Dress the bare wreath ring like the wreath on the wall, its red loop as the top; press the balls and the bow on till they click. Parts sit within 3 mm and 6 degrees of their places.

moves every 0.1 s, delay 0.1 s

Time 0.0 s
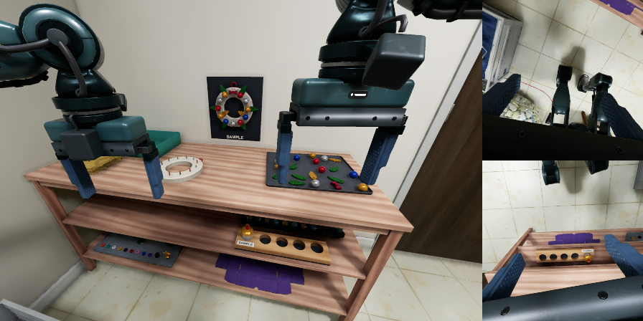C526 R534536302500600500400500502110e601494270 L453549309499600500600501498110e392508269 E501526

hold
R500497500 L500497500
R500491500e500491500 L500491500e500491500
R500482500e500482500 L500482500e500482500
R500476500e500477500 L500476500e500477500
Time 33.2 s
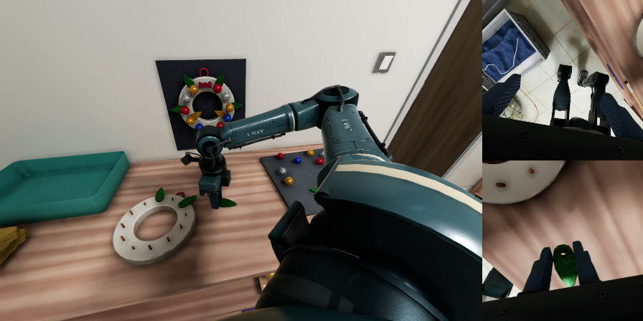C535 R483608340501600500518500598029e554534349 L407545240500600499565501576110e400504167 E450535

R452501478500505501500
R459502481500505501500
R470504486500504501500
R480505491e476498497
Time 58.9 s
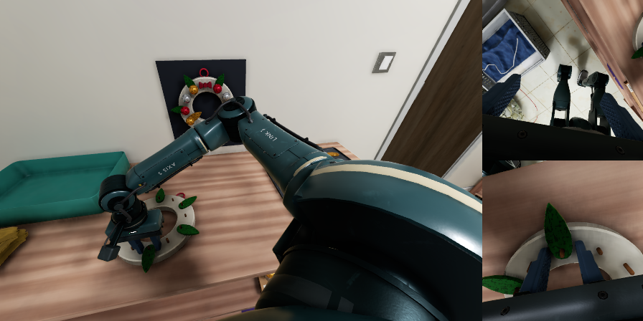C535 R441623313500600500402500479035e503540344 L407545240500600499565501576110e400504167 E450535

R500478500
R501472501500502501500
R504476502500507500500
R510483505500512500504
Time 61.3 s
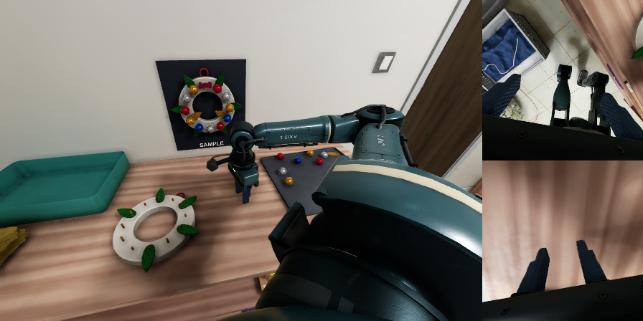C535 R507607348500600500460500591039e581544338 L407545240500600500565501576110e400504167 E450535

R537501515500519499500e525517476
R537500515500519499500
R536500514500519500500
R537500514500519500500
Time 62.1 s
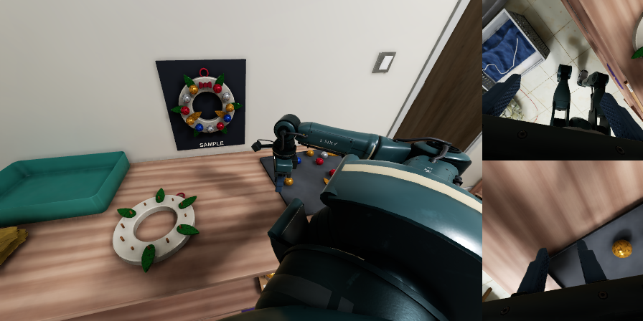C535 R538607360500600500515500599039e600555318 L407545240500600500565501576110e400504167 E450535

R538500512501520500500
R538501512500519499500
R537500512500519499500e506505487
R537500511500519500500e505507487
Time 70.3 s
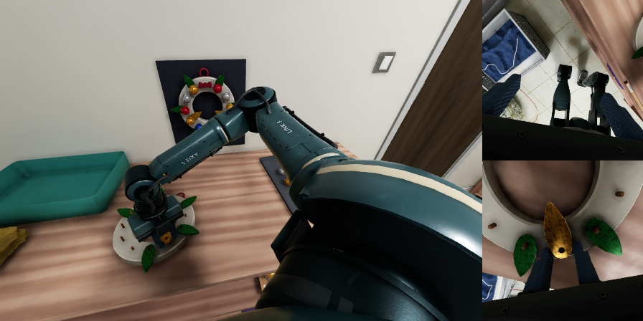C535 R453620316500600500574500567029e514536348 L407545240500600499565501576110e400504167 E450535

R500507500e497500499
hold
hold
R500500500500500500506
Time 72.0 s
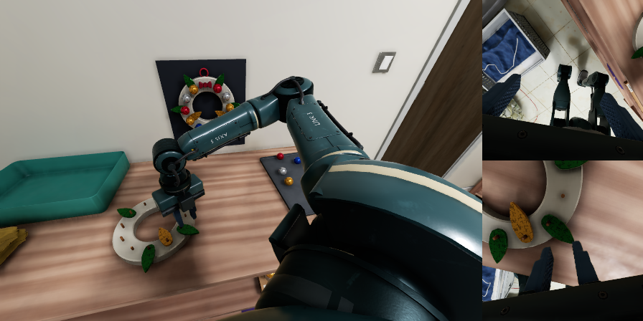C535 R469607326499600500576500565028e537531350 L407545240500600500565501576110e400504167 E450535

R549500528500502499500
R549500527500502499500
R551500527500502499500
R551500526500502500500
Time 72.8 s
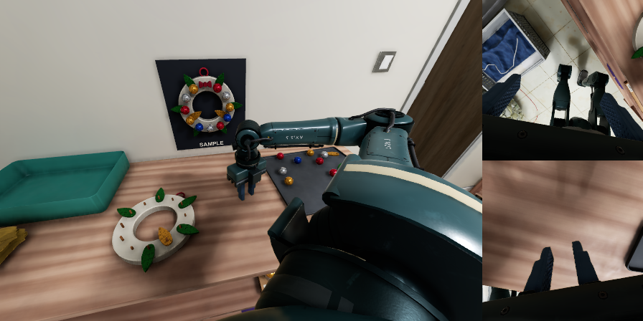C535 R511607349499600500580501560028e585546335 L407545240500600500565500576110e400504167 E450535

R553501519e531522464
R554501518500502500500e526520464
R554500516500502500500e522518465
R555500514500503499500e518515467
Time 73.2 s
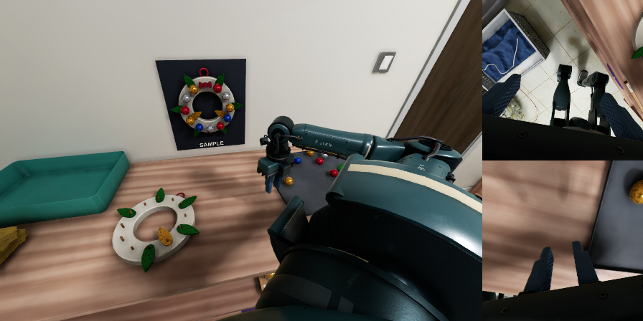C535 R533607357499600500582501557028e599556319 L407545240500600500565501576110e400504167 E450535

R554500513501503499500e515512469
R555500512501502500500e513510470
R556500510500502500500e511507473
R556500509500502499500e509503477
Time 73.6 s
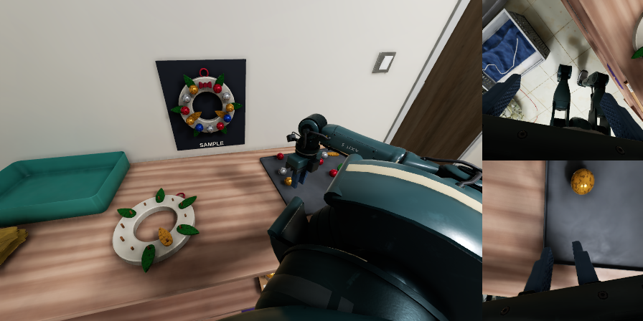C535 R557607362499600500584500554028e605561306 L407545240500600499565501576110e400504167 E450535

R555500508500502499500
R555501506500503500500e508490483
R556500505500503500500
R556500505
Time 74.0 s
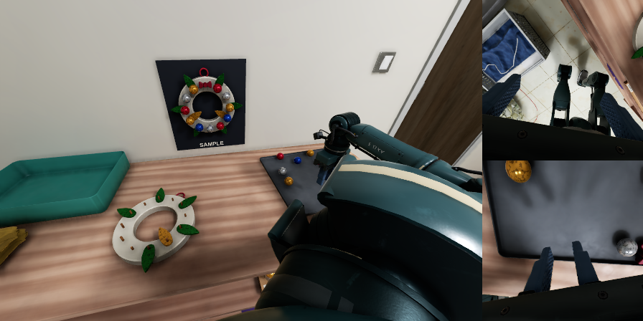C535 R580607365499600500586501551028e609561297 L407545240500600499565501576110e400504167 E450535

R556501504501502499500
R555503503501503499500e502499494
R554505502500503500500e500502498
R547511502500502500500
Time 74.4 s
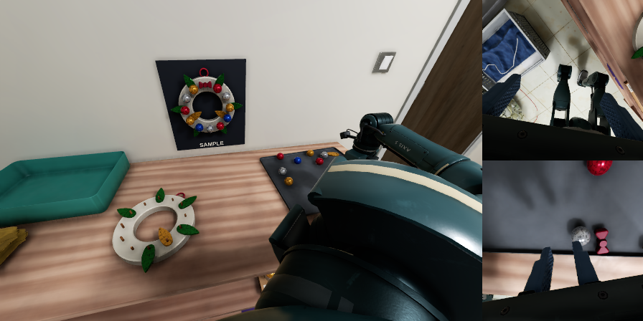C535 R604608367500600500588500548028e611558293 L407545240500600500565501576110e400504167 E450535

R537516502500502499500
R522517502
R510514501
R503509500
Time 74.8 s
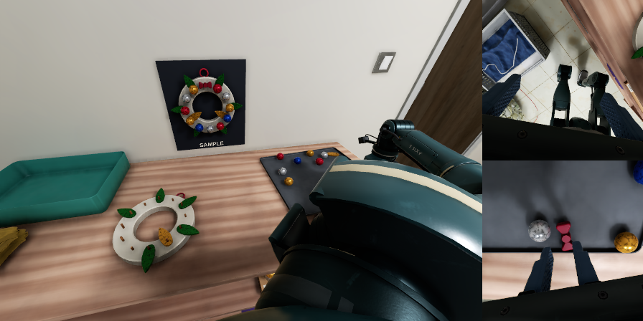C535 R620614368500600500589500546028e610559294 L407545240500600499565501576110e400504167 E450535

hold
hold
hold
R500515500
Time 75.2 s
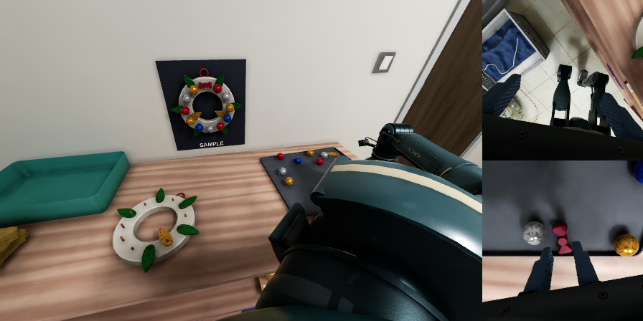C535 R621616368500600500589500546028e610559294 L407545240500600499565501576110e400504167 E450535

R500529501e497511501
R500530501e497512503
R500520501e497510501
R500510500e499503501
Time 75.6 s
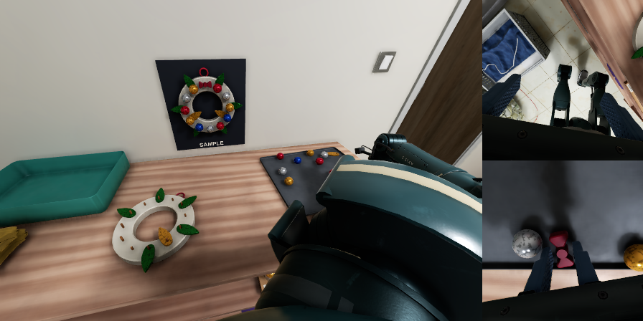C535 R621626368500600500589500546028e609562294 L407545240500600499565501576110e400504167 E450535

Re500500500
R500500500500501500500
R499499500500501500481
hold
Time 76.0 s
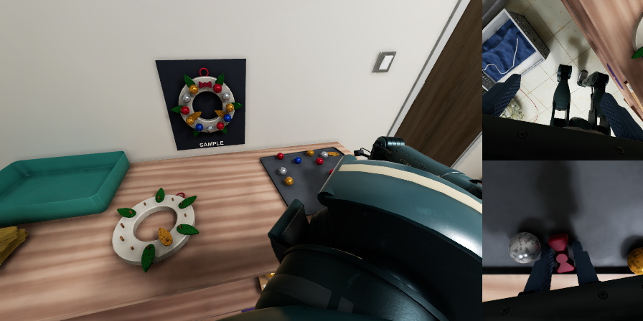C535 R621627368500600500589500545028e609563295 L407545240500600499565501576110e400504167 E450535

hold
hold
hold
hold
R500490500
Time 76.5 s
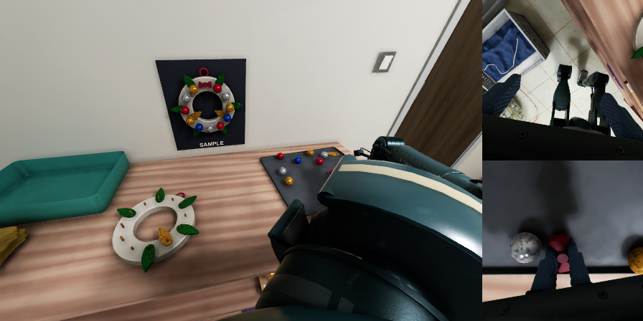C535 R621627368500600500589500545016e609563295 L407545240500600499565501576110e400504167 E450535

R500479500
R497469500500498500500
R492466499500496500500e503490497
R478467499500494500500e502494496
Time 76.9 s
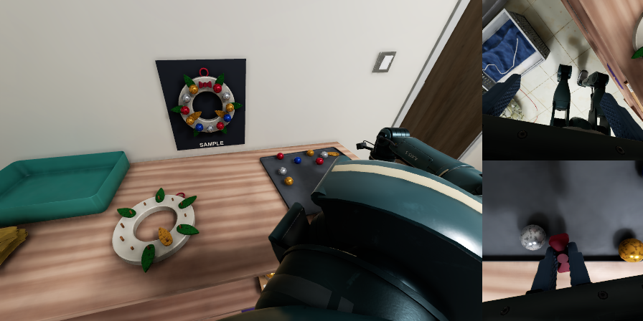C535 R620617368500600500589500547016e610560294 L407545240500600499565501576110e400504167 E450535

R465472498500494501500e502495495
R453481497500493500500e501498498
R447490496499493500500e499502502
R444496497500493501500
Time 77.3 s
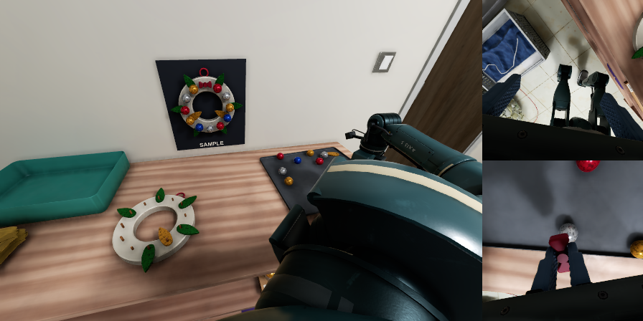C535 R604607367501600501584499555016e611558292 L407545240500600499565501576110e400504167 E450535

R443499497500493501500
R442500497500493501500e496500514
R443500496499493500500e494501519
R444501496499493500500e493500521
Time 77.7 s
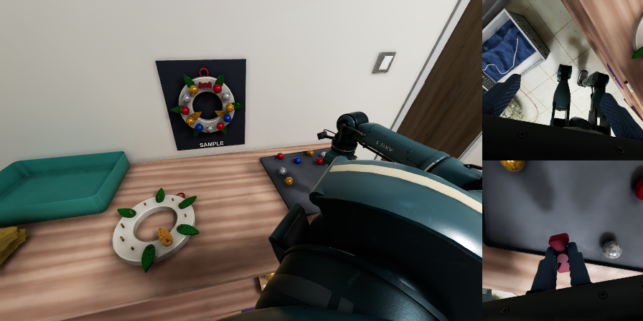C535 R580607365500600500578500563016e610558296 L407545240500600499565501576110e400504167 E450535

R443500497500493500500e492496524
R443500497500493501500e489494528
R443500497500493501500e486494531
R444500497500493501500e484491533
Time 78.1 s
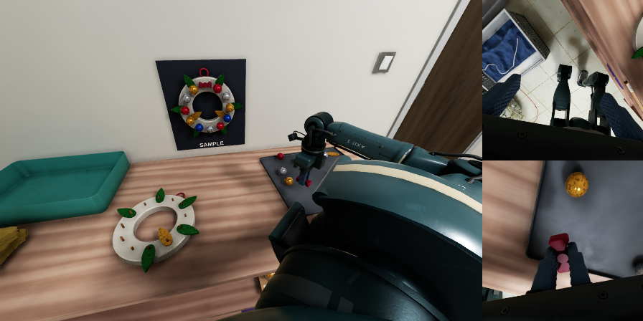C535 R556607364500600500571500571016e606557306 L407545240500600499565501576110e400504167 E450535

R444500497500493500500e480489536
R444500496500493500500
R443499497500493501500
R443500496500493500500
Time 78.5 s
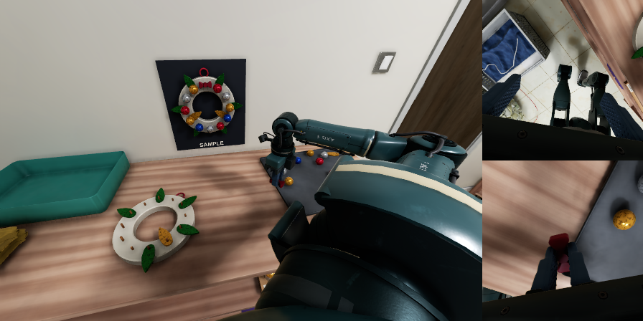C535 R533607362500600500563500578016e598552321 L407545240500600499565501576110e400504167 E450535

R443500496500494500500
R443499497500493501500
R444499497500493501500
R444500497500493500500
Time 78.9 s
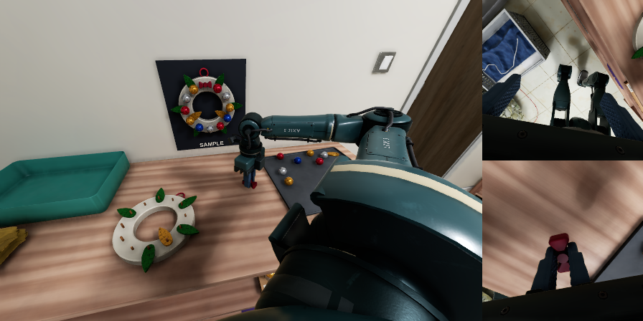C535 R509607361500600500555500584016e582544337 L407545240500600499565501576110e400504167 E450535

R443500497500493500500e449482524
R443500496500493501500
R443499497501493501500
R443500496501493501500
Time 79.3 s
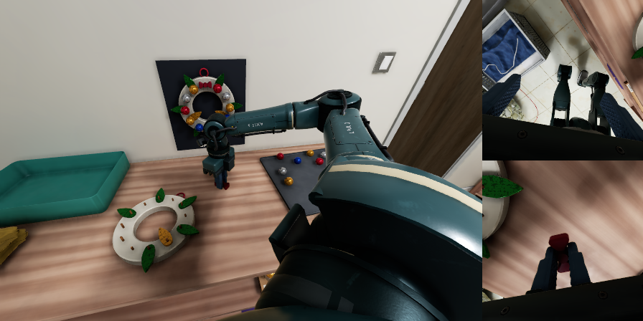C535 R485607359500600500546500589016e560538348 L407545240500600499565501576110e400504167 E450535

R443500496500493501500
R443499496500493501500
R445500496500493500500e444495498
R450501497500494500500e450497495
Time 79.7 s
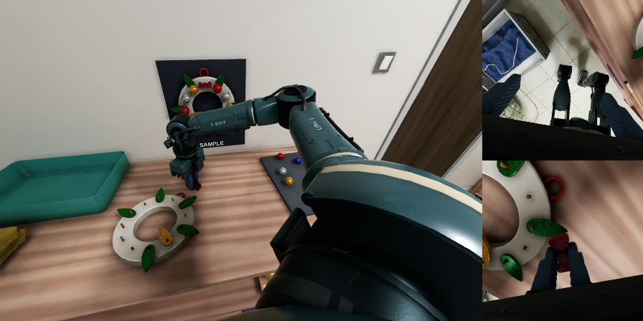C535 R461607358500600500537500593016e536535351 L407545240500600499565501576110e400504167 E450535

R456502498501495501500
R468504498501496501500
R479505499500497500500
R490503500500498500500
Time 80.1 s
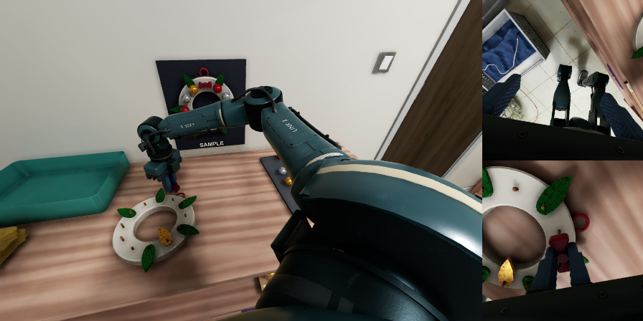C535 R444608357500600500530500595016e518536349 L407545240500600499565501576110e400504167 E450535

hold
R500500500
hold
R500502500
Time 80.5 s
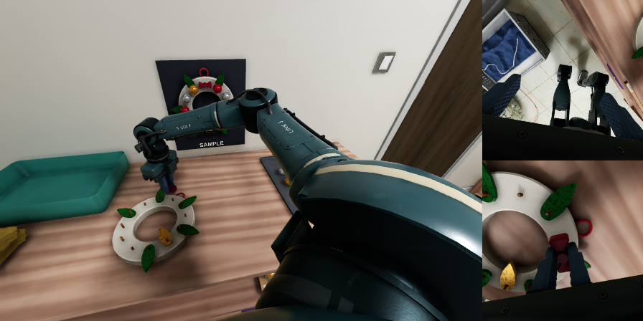C535 R443609357500600500529500596016e515536348 L407545240500600499565501576110e400504167 E450535

R500513500500501500500
R501523500
R501524500500501500500
R500517500
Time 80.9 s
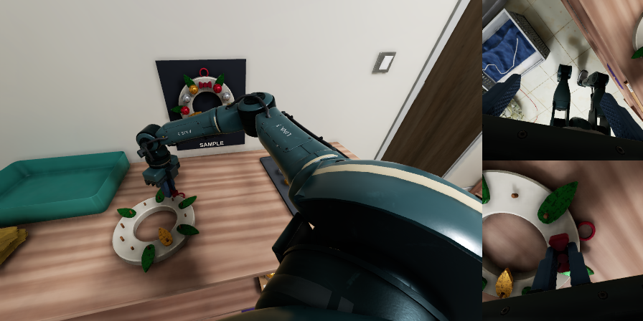C535 R443615357500600500530500595016e514539348 L407545240500600499565501576110e400504167 E450535

R500511500
R500508500
R500509500
R500511500
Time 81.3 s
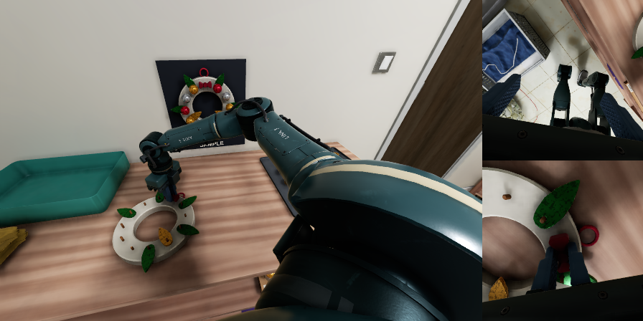C535 R443620357500600500530500595016e513541348 L407545240500600499565501576110e400504167 E450535

R500512500
R500511500
R500510500
hold
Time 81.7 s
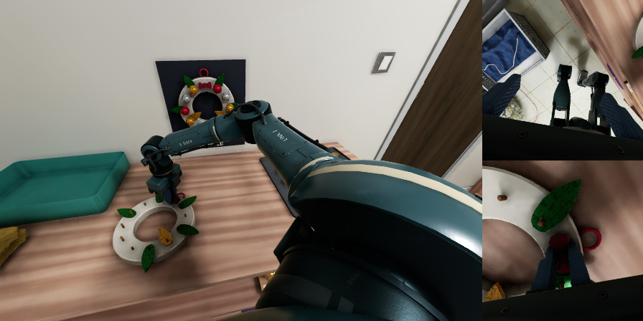C535 R442623357500600500531500595016e512543348 L407545240500600500565501576110e400504167 E450535

hold
R501505500
R501501500500500500510
R500501500500500500508
hold
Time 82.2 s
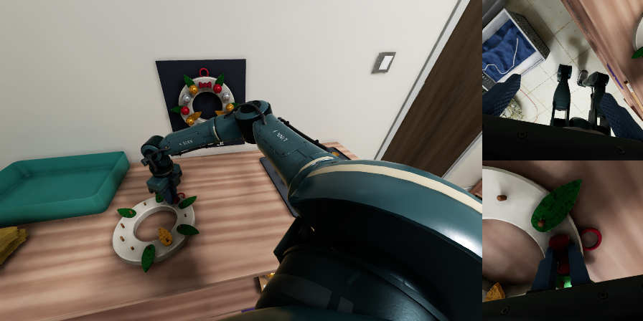C535 R443623357500600500531500595017e513543348 L407545240500600499565501576110e400504167 E450535

R500501499
R500499499
R500491500
R501480500
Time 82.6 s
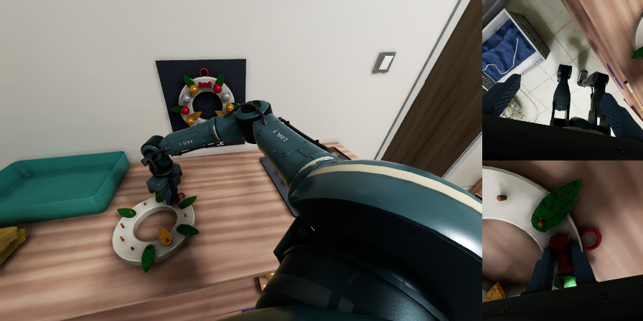C535 R443622357500600500531500595024e513543348 L407545240500600500565501576110e400504167 E450535

R505471501
R513469503500500500522
R528475508
R542483511
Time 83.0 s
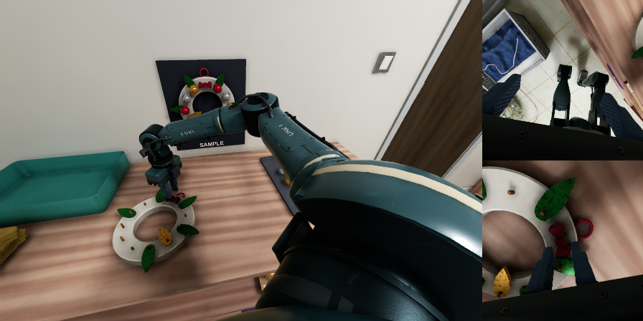C535 R445612357500600500531500595024e517538349 L407545240500600500565501576110e400504167 E450535

R551492513
R553497514e551495502
R554499514e550498499
R553500514
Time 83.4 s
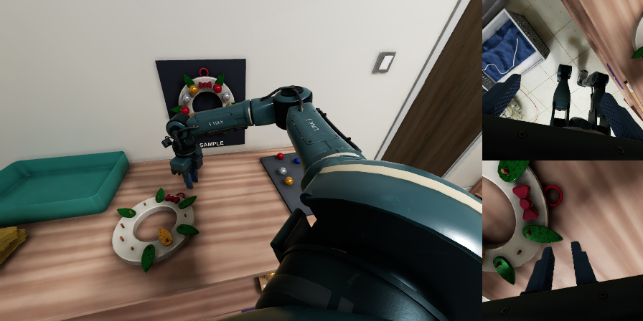C535 R465607362499600500531500595029e537535351 L407545240500600499565501576110e400504167 E450535

R553500514
R554501514
R554500513
R554500513
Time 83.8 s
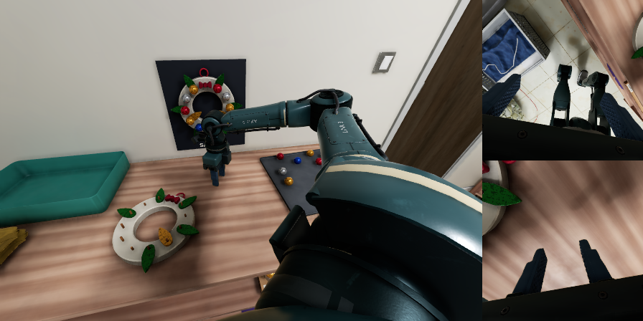C535 R487607368499600500530500595046e558538348 L407545240500600500565501576110e400504167 E450535

R553500514
R553500514
R553500514500501499500
R554500513
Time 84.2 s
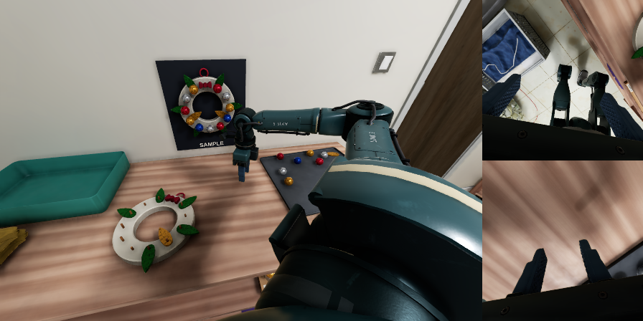C535 R510607374499600500530500595046e577543341 L407545240500600500565501576110e400504167 E450535

R553501513
R553501514
R553503514e521513479
R552505513
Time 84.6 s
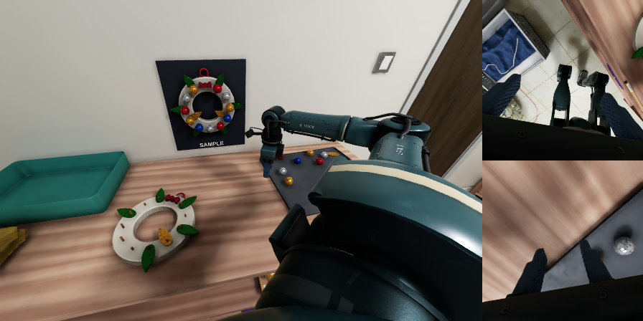C535 R532608379500600500531500595046e589547331 L407545240500600500565501576110e400504167 E450535

R544511511
R535515509
R521517506
R510514503
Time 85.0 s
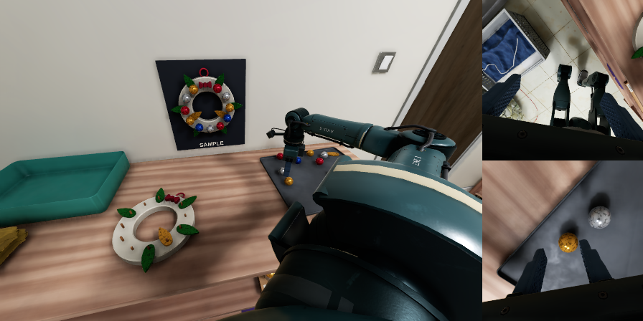C535 R551612384500600500531500595046e595551324 L407545240500600500565501576110e400504167 E450535

R502509501
R500503500
hold
hold
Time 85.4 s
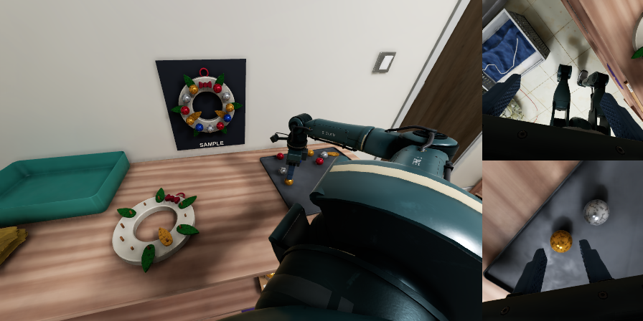C535 R554616385500600500531500595046e596551324 L407545240500600500565501576110e400504167 E450535

R500515499
R500529498e498501502
R500529499e497502503
R500519500
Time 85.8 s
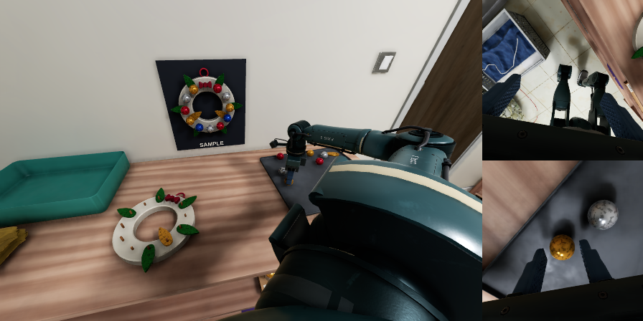C535 R554623384500600500531500595046e595551324 L407545240500600499565501576110e400504167 E450535

R500510500
hold
hold
R500499500500500500480
hold
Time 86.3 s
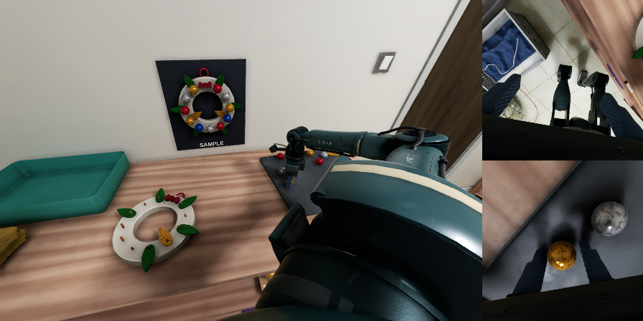C535 R554627384500600500531500595046e595551325 L407545240500600499565501576110e400504167 E450535

hold
hold
hold
hold
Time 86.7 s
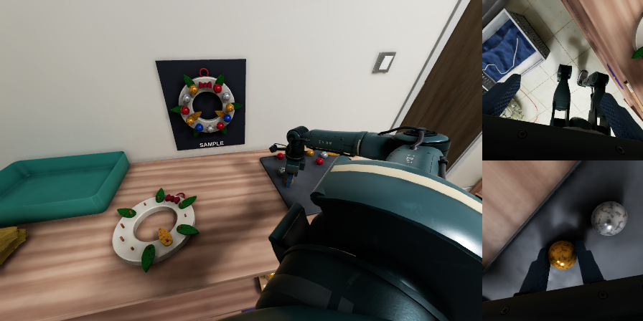C535 R554627384500600500531500595035e595551325 L407545240500600499565501576110e400504167 E450535

R500490500
R499480500
R497471499
R494467498
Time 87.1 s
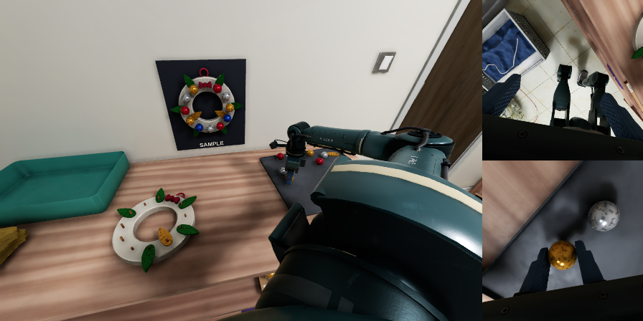C535 R553621384500600500531500595035e595551324 L407545240500600499565501576110e400504167 E450535

R482467496
R468471493
R456480490
R450489488
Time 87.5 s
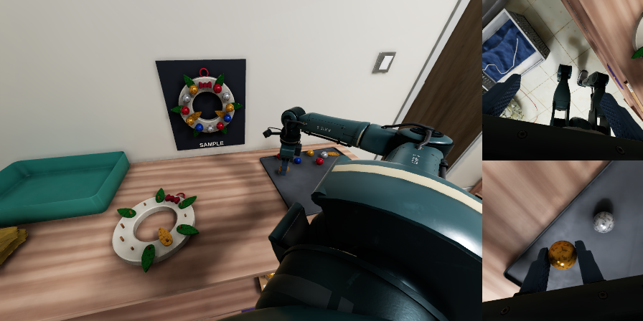C535 R544608382500600501531499595035e594550326 L407545240500600499565501576110e400504167 E450535

R448496488
R447499488
R447500488500499501500
R447500488
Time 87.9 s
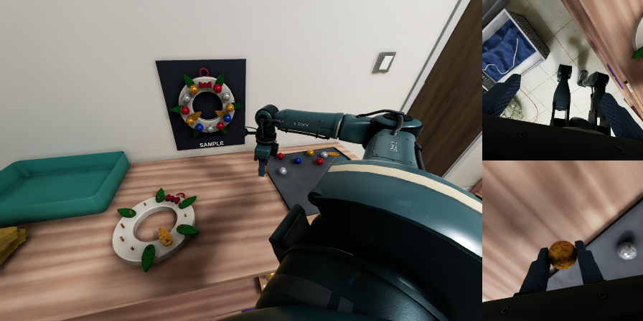C535 R522606377501600500531499595035e585546335 L407545240500600499565501576110e400504167 E450535

R447500488e464487522
R447500488e461485520
R447500488
R447499488
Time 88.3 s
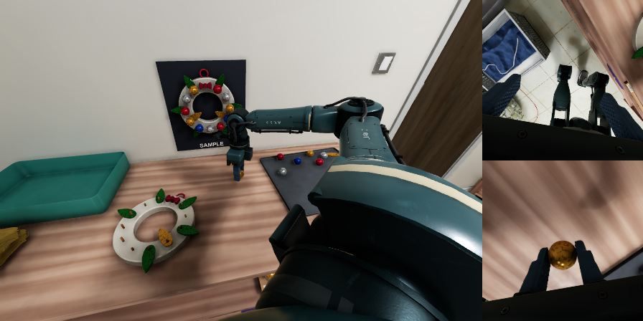C535 R500607372500600500530500595035e570540344 L407546240500600499565501576110e400504167 E450535

R447500488
R447500488
R447500488
R446500488500499500500
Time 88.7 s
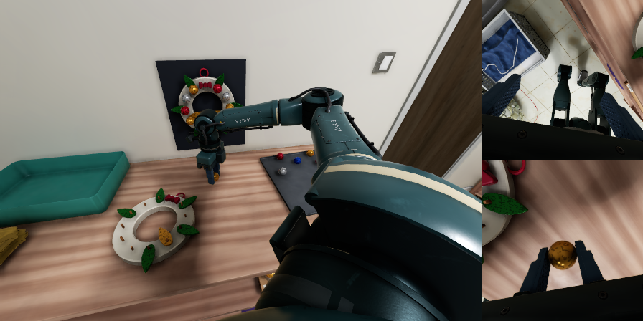C535 R477607367500600500531500595035e551537350 L407545240500600499565501576110e400504167 E450535

R447500488e449494501
R447500488
R447499488
R448500487
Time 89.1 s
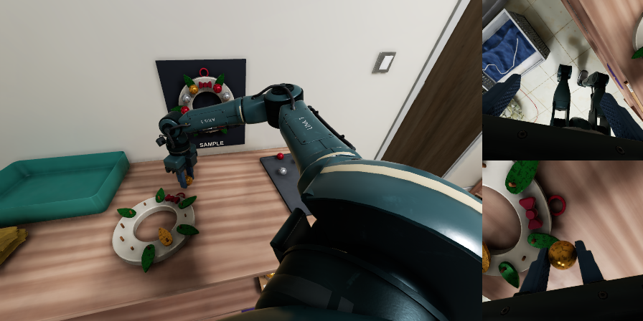C535 R455607362501600500530500595035e529535351 L407545240500600499565501576110e400504167 E450535

R453501489
R459503491
R470504493
R481505495
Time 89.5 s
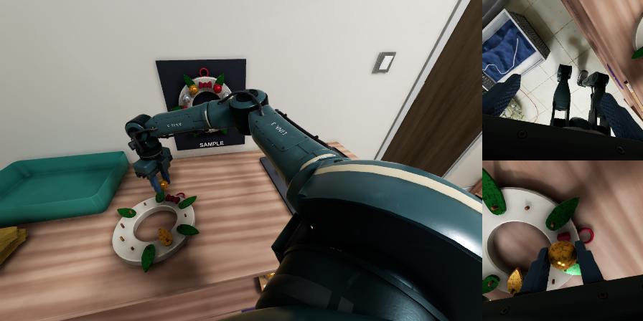C535 R436607358501600500530500595035e509537346 L407545240500600499565501576110e400504167 E450535

R491503498
R497501500
hold
hold
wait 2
